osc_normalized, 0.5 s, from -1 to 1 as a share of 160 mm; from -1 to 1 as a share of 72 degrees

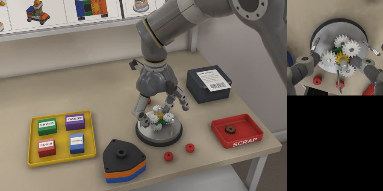R 579 228 873, 2 -4 -100, 50 -87 5, 56, tips 0 -41 176, 30 94 176, 0 38 178, -30 95 176. Base. Camera -134 397 1514, 78 -14 -61, -18 -98 0

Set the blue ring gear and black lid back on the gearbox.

[0.000, 0.000, 0.000, 0.000, 0.000, 0.000, 0.10, 0.000, -0.028, 0.000, 0.000, 0.163, -0.102, 0.000, 0.036, 0.000, 0.000, 0.156, -0.096, 0.000, 0.000, 0.000]
